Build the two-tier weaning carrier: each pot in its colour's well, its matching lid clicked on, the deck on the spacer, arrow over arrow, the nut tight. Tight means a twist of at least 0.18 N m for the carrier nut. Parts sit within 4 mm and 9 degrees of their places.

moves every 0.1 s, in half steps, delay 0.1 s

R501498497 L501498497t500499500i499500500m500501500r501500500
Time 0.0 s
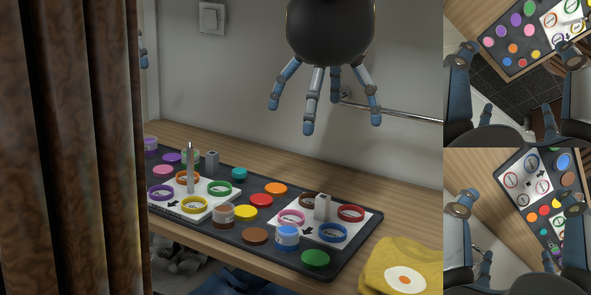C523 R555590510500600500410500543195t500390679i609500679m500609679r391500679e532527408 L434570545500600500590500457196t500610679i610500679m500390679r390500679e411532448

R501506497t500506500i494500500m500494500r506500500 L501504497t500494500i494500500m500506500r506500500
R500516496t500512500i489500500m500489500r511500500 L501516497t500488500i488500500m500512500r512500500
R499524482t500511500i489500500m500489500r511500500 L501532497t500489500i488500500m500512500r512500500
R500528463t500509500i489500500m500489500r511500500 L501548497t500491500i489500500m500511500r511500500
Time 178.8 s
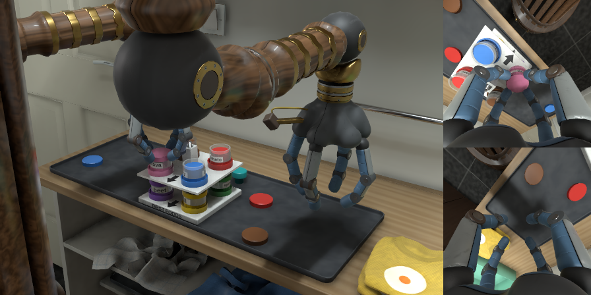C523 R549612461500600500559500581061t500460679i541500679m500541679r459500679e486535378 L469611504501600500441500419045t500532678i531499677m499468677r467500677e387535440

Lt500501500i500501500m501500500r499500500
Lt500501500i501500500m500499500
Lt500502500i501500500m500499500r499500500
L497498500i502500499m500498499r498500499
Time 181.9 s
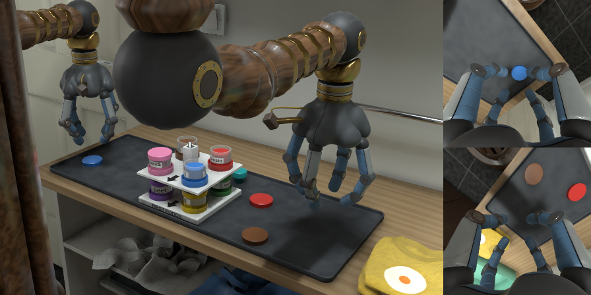C523 R549612461500600500559500581061t500460679i541500679m500541679r459500679e486535377 L420623554501600499440500420061t500540679i540500678m500460679r459500679e390534456

L497520502
hold
L500498497
L499500498500500500500
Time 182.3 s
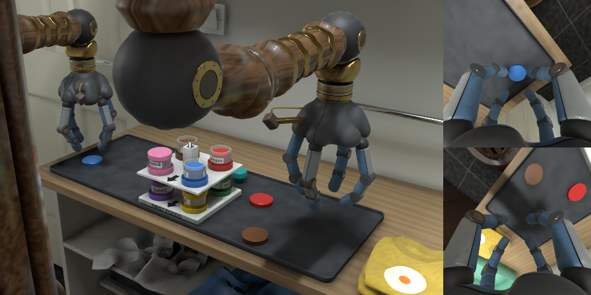C523 R549612461500600500559500581061t500460679i541500679m500541679r459500679e486535377 L420626555500600500440500420061t500540679i540500678m500460679r459500679e390534457

L499500498
hold
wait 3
L500498497
hold
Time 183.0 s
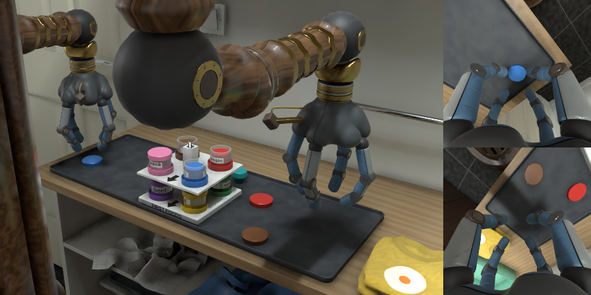C523 R549612461500600500559500581061t500460679i541500679m500541679r459500679e486535377 L420626555500600500440500420061t500540679i540500678m500460679r459500679e390534457

L500498497
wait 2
L500514497
L500530497
L499534498
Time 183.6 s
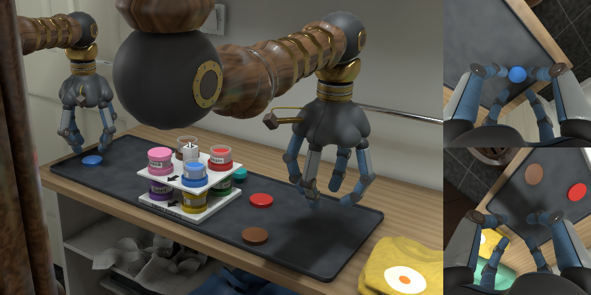C523 R549612461500600500559500581061t500460679i541500679m500541679r459500679e486535377 L420629555500600500440500420061t500540679i540500678m500460679r459500679e391534457

L499534498
L499528498
L499520498
L499516498
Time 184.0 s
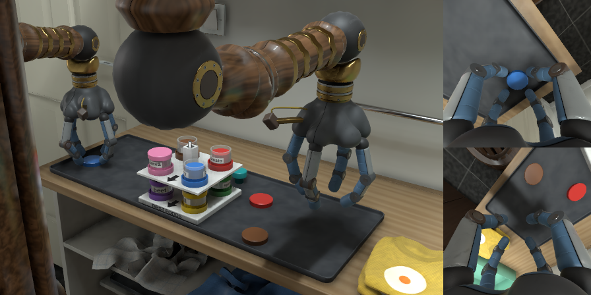C523 R549612461500600500559500581061t500460679i541500679m500541679r459500679e486535377 L420636555500600500440500420061t500540679i540500678m500460679r459500679e392534459

L500512497
hold
L500502497r500499500
Lt500501500m500499500
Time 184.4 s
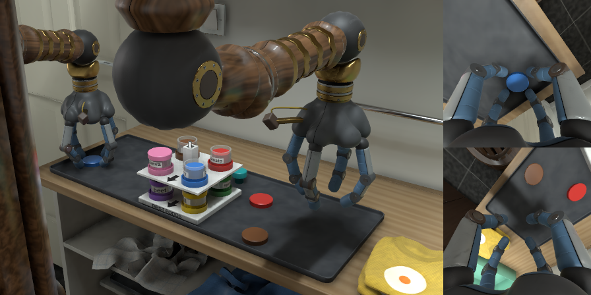C523 R549612461500600500559500581061t500460679i541500679m500541679r459500679e486535377 L420638555500600500440500420061t500540679i540500678m500460679r459501679e392534460

hold
Lt500497500i498500501m500503500r503499500
Lt500491500i493500500m500508500r509499500
Lt500499499i499500499m500502499r502499499
Lt500496498i492500497m500508497r508500497
Lt500493497i488500496m500511496r512500496
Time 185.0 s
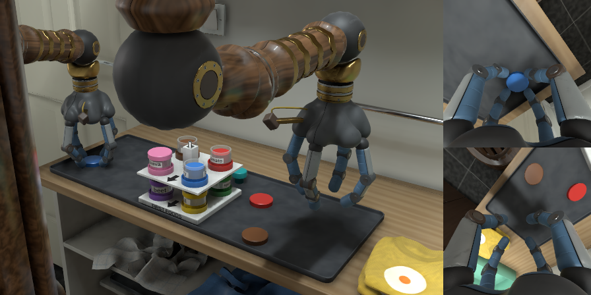C523 R549612461500600500559500581061t500460679i541500679m500541679r459500679e486535377 L420638555500600500440500420052t500536678i536500678m500465678r464500678e392534460

Lt500491498i487500496m500513496r513500496
Li490500497m499510497
hold
hold
L500488500
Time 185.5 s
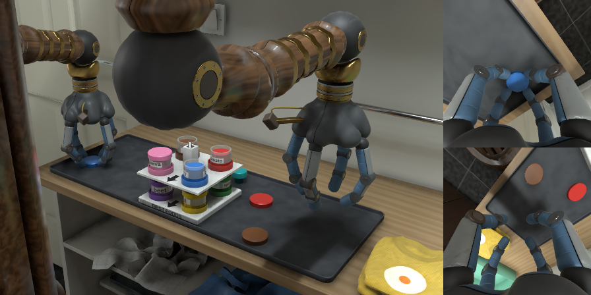C523 R549612461500600500559500581061t500460679i541500679m500541679r459500679e486535377 L420638555500600500440500420047t500534678i533500678m500468678r467500678e392534460

L500472500
L499452498
L501434494
L510420486
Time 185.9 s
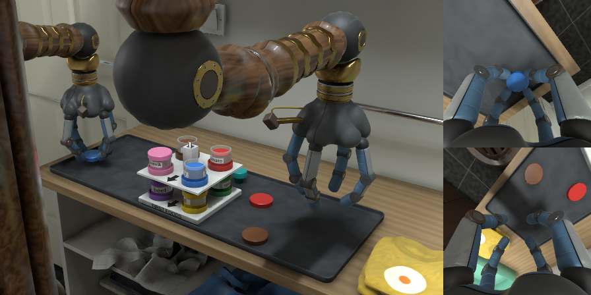C523 R549612461500600500559500581061t500460679i541500679m500541679r459500679e486535377 L420630555500600500440500420047t500534678i533500678m500468678r467500678e391534457

L523416477
L539426462
L553442447
L564458438
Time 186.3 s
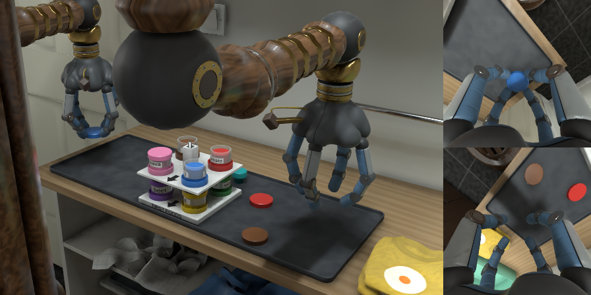C523 R548612461500600500559500581061t500460679i541500679m500541679r459500679e486535377 L427613549500600501440501420047t500534678i533500678m500468678r467500678e388535450

L569468434
L571474430
L571478430
L570480433
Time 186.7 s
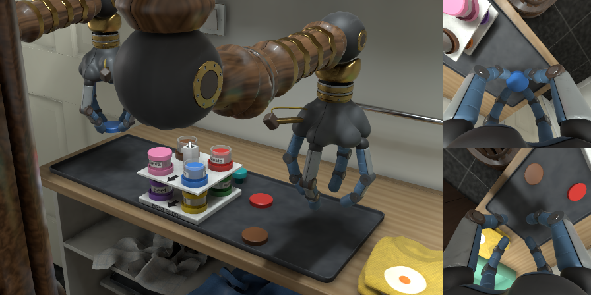C523 R549612461500600500559500581061t500460679i541500679m500541679r459500679e486535377 L444606532500600501440501420047t500534678i533500678m500468678r467500678e387535444

L570480433499498498500r510502496
L569478431
L567478433
L569478434
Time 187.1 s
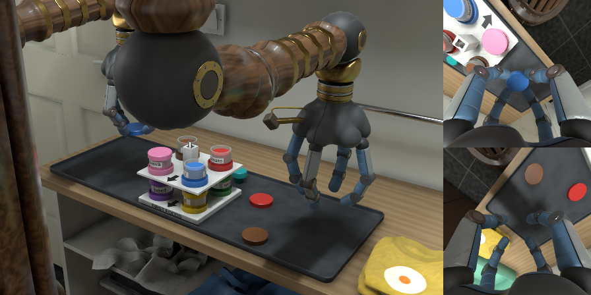C523 R549612461500600500559500581061t500460679i541500679m500541679r459500679e486535377 L458602519500600501441501419047t500534679i533500678m500468678r467500678e387535442

L570478433
L570478433
L567478433
L567478433t500492496r510500496
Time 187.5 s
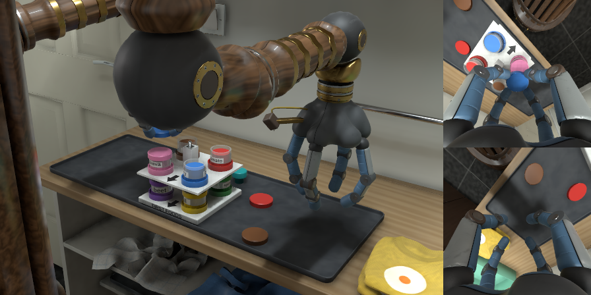C523 R549612461500600500559500581061t500460679i541500679m500541679r459500679e486535377 L474597505500600501441501419047t500534679i533500678m500468678r467500678e390535443

L565480437
L549488451
L530496466
L516498484
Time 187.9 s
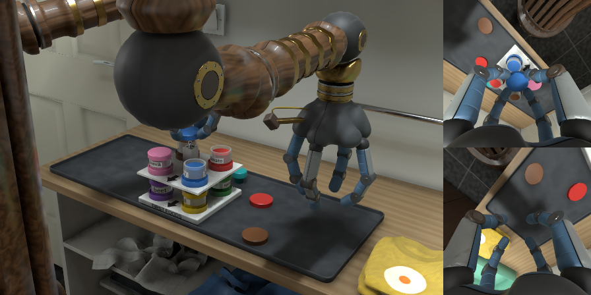C523 R549612461500600500559500581061t500460679i541500679m500541679r459500679e486535377 L487594492500600501441501419047t500534678i533500678m500468678r467500678e394535446

L504498495
hold
hold
hold
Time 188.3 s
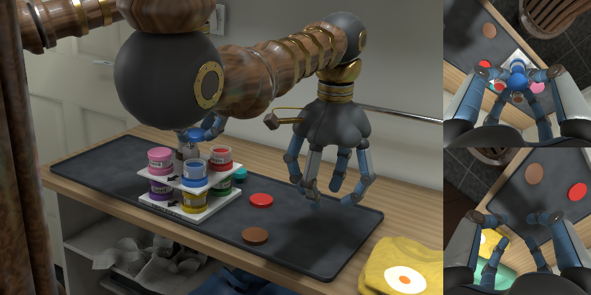C523 R549612461500600500559500581061t500460679i541500679m500541679r459500679e486535377 L488594491500600500441500419047t500534678i533500678m500467678r467500678e395535446

hold
hold
hold
L496500501
hold
